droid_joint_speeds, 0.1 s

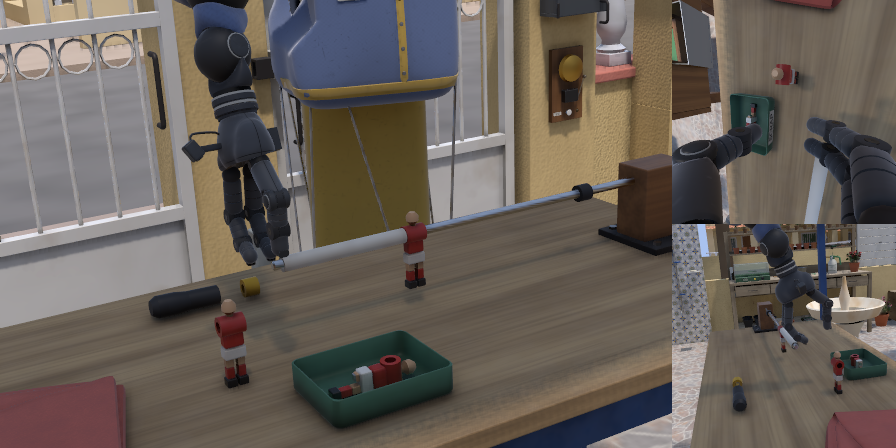R joints 104 33 -118 69 -54 11 -70, 1063 -306 967, 34 13 -93, -87 -33 -37, 57, tips 0 -40 176, 15 39 178, -15 39 178. Torso joints 693. Camera 2247 -328 1378, -95 9 -31, 12 99 -7

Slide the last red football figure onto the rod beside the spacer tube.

[-0.18, -0.08, -0.05, -0.61, 0.14, 0.30, -0.36, 0.63, 0.000, 0.000, 0.000, 0.000, 0.000, 0.000, 0.000, 0.000, 0.000, 0.001]
